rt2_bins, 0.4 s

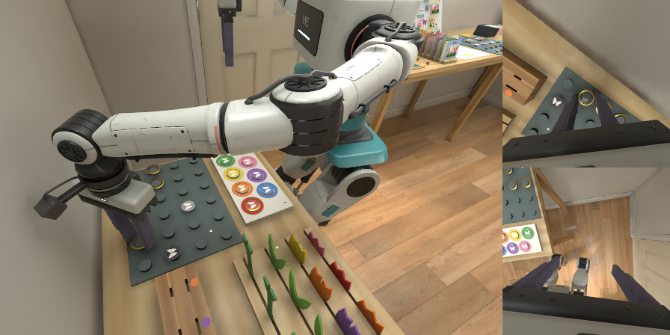R 348 -134 1030, 0 0 -100, 0 -100 0, 128. L 581 391 827, 0 0 -100, 88 -47 0, 40. Base. Camera 398 703 1285, -12 -74 -67, -99 14 2

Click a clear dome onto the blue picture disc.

0 128 128 128 128 128 128 0 96 116 146 128 128 128 197 128 128 128
